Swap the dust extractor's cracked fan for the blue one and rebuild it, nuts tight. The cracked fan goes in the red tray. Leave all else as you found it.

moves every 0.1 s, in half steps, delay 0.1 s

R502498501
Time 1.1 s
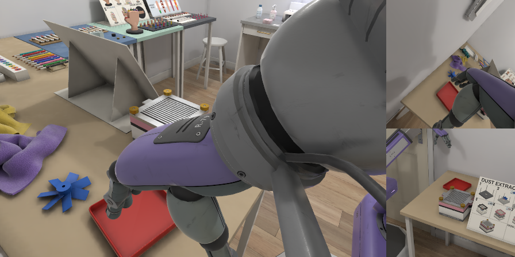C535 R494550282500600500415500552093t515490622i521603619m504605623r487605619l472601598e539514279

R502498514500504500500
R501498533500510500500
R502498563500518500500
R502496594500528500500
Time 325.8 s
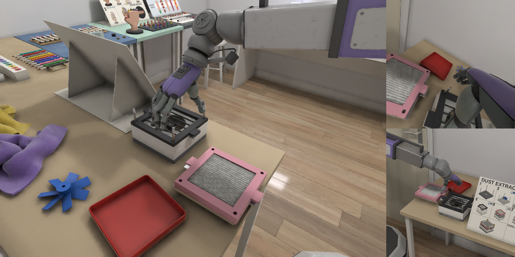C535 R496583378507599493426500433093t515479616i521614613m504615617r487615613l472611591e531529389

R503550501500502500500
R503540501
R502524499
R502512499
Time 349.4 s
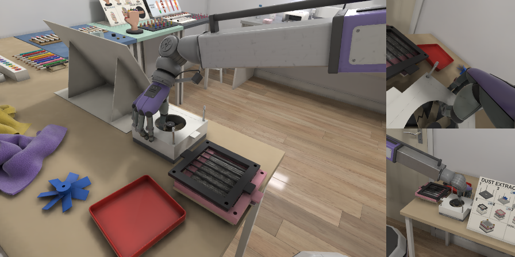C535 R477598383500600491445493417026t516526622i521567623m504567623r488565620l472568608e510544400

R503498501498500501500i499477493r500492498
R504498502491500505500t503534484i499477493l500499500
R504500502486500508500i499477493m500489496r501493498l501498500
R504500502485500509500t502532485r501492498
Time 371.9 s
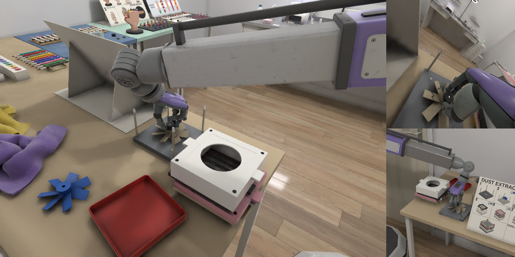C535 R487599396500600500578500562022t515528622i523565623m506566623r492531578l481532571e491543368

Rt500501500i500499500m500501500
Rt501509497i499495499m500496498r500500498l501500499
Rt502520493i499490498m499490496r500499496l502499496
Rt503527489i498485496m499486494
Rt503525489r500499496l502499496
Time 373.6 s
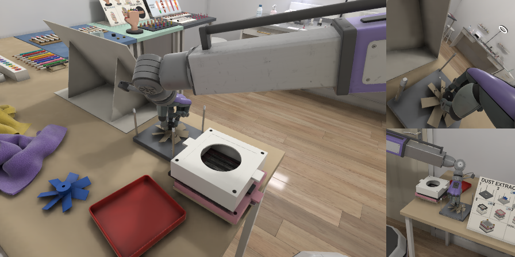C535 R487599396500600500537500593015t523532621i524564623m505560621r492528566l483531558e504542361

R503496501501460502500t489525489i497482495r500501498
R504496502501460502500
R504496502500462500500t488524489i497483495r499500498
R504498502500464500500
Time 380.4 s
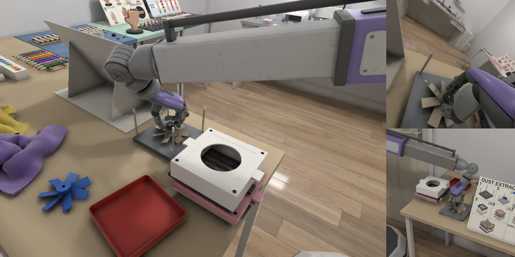C535 R487599396501600500591499540031t515525622i524571623m507571622r491532578l482532570e486543373

Ri500494500
Rt500504500i500494499m500496500
Rt500503500i500494499m500496500
Rt500503500i500495499m500496500
Rt500499500i500501500m500496500
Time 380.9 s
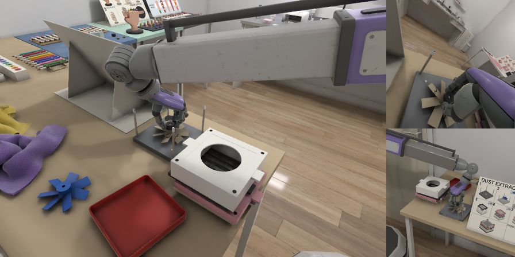C535 R487599396500600500591500540021t515529622i524563623m507565623r491532578l482532570e486543373

Rt500504499i499499500m500499500
Rt501512496i499495499m499495498r500499496l501499498
Rt502515495i499493498m499494497l502499496
R503498501500490500500i499493498r500499496
R503498501500452500500i499492498m500493497r500499496l502500496
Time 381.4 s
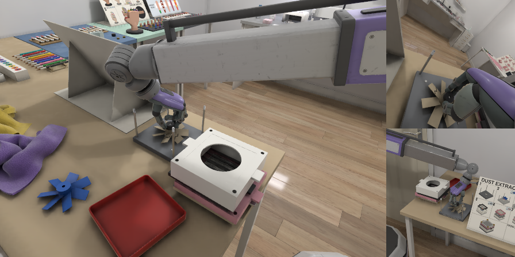C535 R487599396500600500590500543018t515531621i524563622m506564622r492531575l483531567e486543373

R503496501498412501500t501513496r500499496l501500496
R503496498499392503500t500514496r500499496
R502498499501388502500t500516494i499492498m500492497r500499496l501499496
R503498501501386502500t500518494i498491498m500491497r500499496l501500496
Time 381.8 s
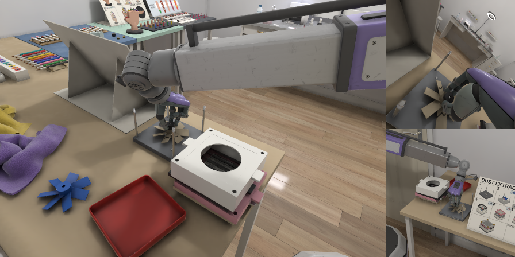C535 R487599396500600499549501587017t516531621i524562623m506564622r492530571l483531563e497542364

R503498501501388502500t501519493i498490498r500499496l501500496
R504496500501390502500r500499496
R504498500501390502500r500500496l500500498
R503498501499394503500
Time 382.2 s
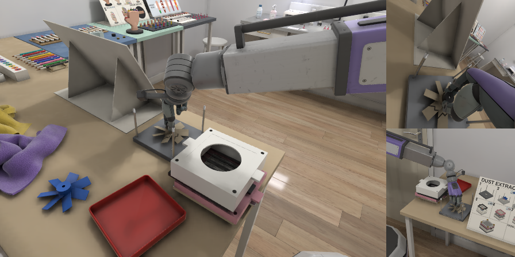C535 R487599396501600500470501596017t516531621i524562623m507564623r492529567l484531558e518541362

R504498500499400503500t500519493m499491496r500500497
R504498500499406503500
R504498502499410503500
R504498502498408501500
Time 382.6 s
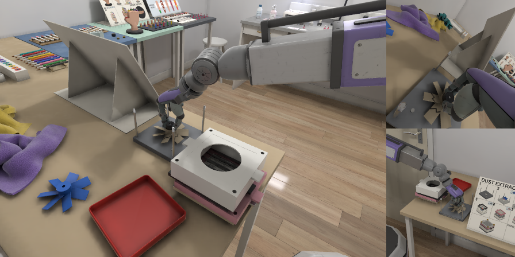C535 R487599396501600500415501553017t515531621i523562623m506564622r492528565l483531557e532541372

R504498502498404501500
R502498503497400502500
R501498502497394502500
R501498502497390502500
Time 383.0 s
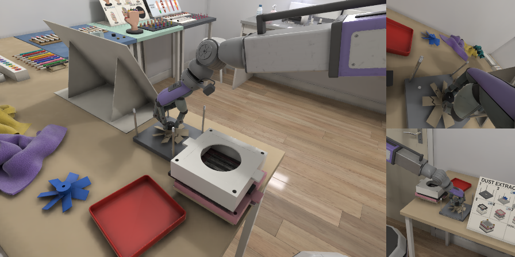C535 R487599396501600501401501484017t515531621i523562623m506564622r492528565l483531557e534541388

R501498502497388502500
R499498503498388501500
R499498503497388499500
R499498503497388499500
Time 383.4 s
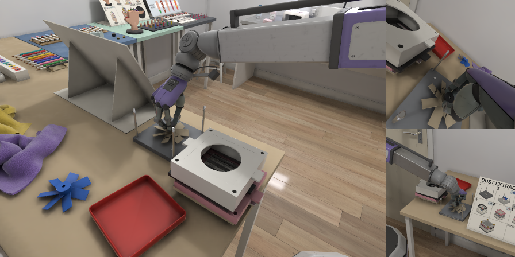C535 R487599396500600501443501418017t515531621i523561623m506564622r492528565l483531557e522542405

R499498503499388498500
R500496500499398498500
R498496501499438498500
R500498500499478498500
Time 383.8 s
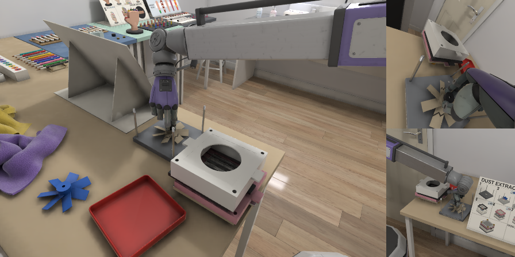C535 R487599396499600500515500401017t515531622i524562623m506564622r492528565l483531557e502543410

R500498500
hold
R500496500t499514496i499493499m500493498
R500494500500504500500t500504499i500498500m500498500r500500499
R500492500500518500500t500499500i500501500m500501500r500500501
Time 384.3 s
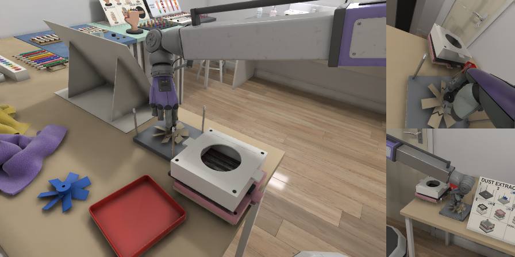C535 R487599396500600500519500402017t515531622i524562623m506564622r492528565l483531557e499543409

R500494500500554500500r499500500
R502494499500590500500t500499499i499500500m500500499r500500499
R502496499500608500500i499500500m500501500r500500499
R502496499499610503500t500497500i499503500m500503500
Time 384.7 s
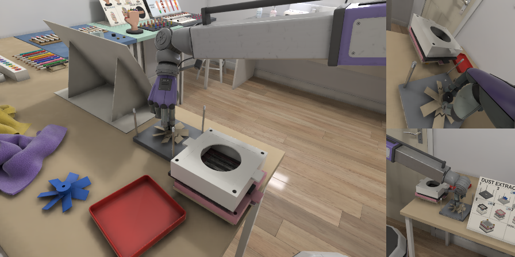C535 R487598396501600500482501402021t515529622i524564623m506565623r492528566l483531557e508542410

R503496501501610502500t500495500i500509500m500505500r500500503l500500502
R504496500501610502500t500495500i500507499l499500508
R503498498501610502500t500497500i500504499r499502508l499500506
R504498500502610503500t500500501i500500499r499502507l500501509
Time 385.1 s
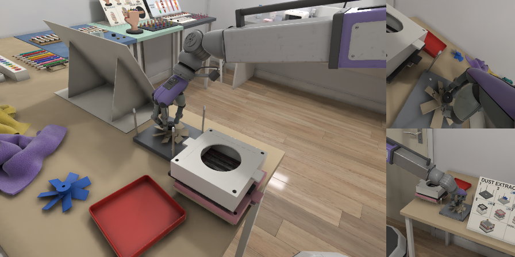C535 R487598396501600499411501454032t515524621i523571623m506570622r492528569l482531561e530541396

R503498501504606502500r500501505l500501506
R502498499503600501500t500501500r500501503l500501506
R501498497503596501500r500501503
R501498497503592501500
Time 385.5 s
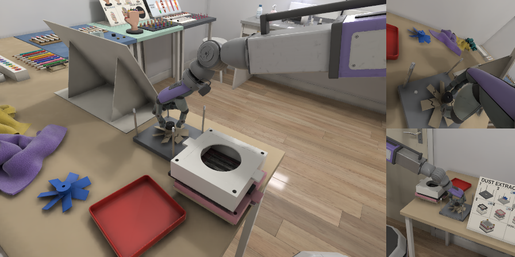C535 R487598397501600499404501529031t515524622i523571623m506571622r492530576l482531568e535540378

R502498499503590501500l500501502
R500498500503594501500
R501498502503598498500
R501498502503606498500
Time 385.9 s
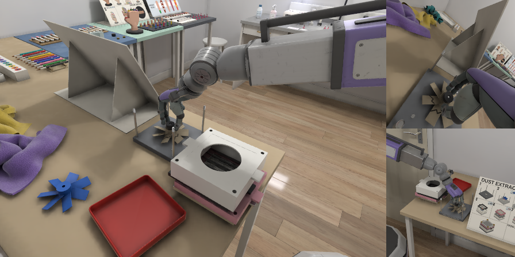C535 R487598396500600498436501577031t515524622i523571623m506571622r492531578l482532570e530540368

R501496502503610498500
R501496502503610498500
R501498502502610496500
R500498500501610497500
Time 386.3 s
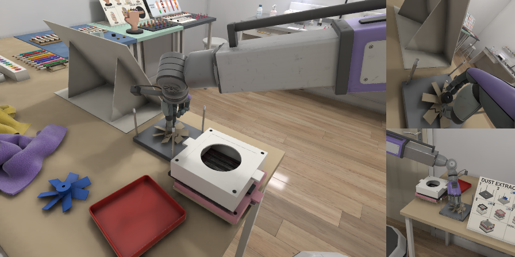C535 R487598396499600499510501600031t515524622i523571623m506571622r492531578l482532570e512541361

R500500500501610497500
R501500502500612496500
R501498502498596497500
R501496502498556497500
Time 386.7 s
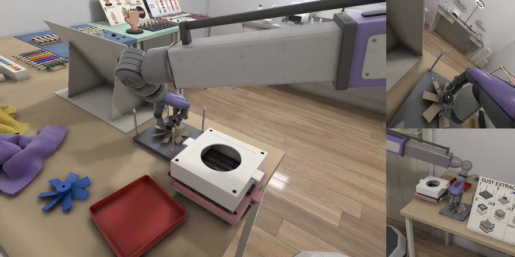C535 R487598396499600501579501561031t515524622i523571623m506571622r492531578l482532570e491542368

hold
hold
Ri500501500
Rt500504500i500498500m500497500
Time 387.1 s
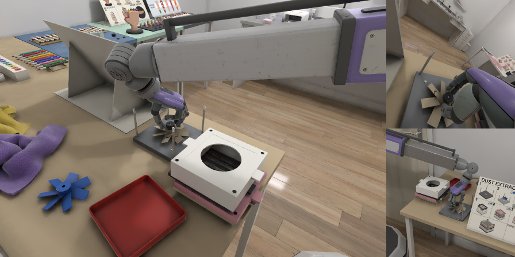C535 R487598396500600500592500540032t515524622i523571623m506571622r492531578l482532570e486542373

Ri500497500m500496500
Rt500504500
Rt500504500i500497500m500496500
Rt500504500i500497500m500496500
Ri500497500m500496500
